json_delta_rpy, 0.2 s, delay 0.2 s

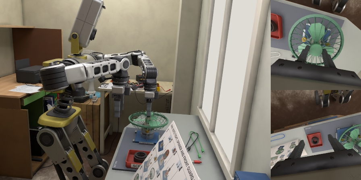R 335 -268 230, 0 0 -100, -5 100 0, 80. L 447 -43 159, 1 0 -100, -5 100 0, 45. Base. Camera 544 -1234 579, -14 96 -25, 99 16 4

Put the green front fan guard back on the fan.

{"left": {"position": {"x": 0.0, "y": 0.1, "z": 7.5}, "grip": 0.32}}
